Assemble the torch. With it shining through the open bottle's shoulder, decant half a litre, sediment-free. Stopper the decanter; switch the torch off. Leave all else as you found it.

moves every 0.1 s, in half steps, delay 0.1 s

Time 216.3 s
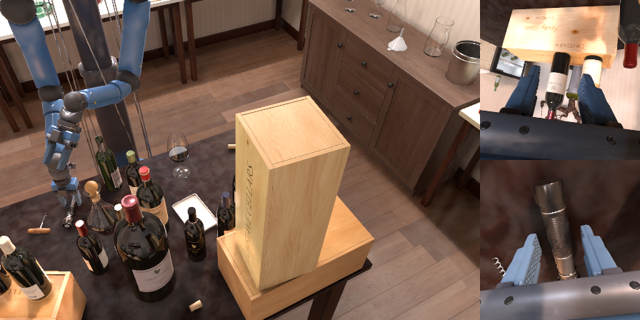C546 R326852518501599489600500509052e306766597 L343763489469565430593504463050e388753600

R500412500
R500412500
R500426500500498500500
R500448500
R500470500
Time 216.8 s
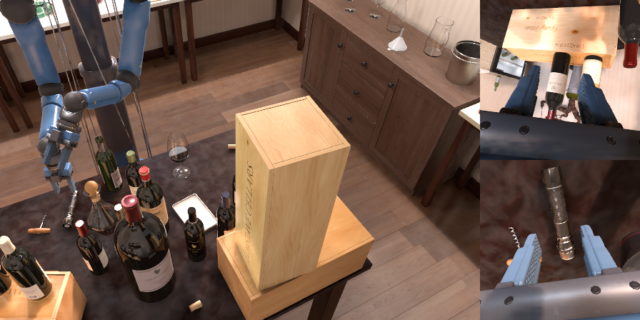C546 R326830518501599488600500510052e305766602 L343763489469564430593504463050e388753600

R500486500
hold
hold
hold
hold
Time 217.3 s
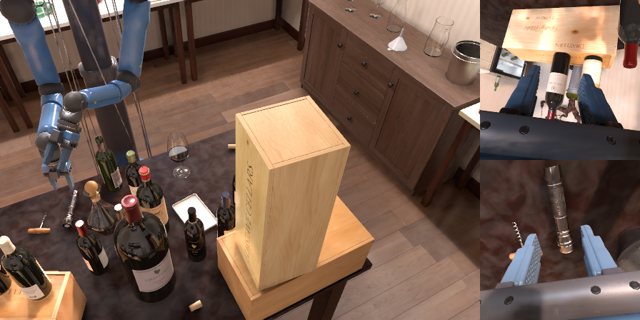C546 R326826518501599488600500510052e305766602 L343763489469565430593504463050e388753600

R501502499
hold
hold
hold
hold
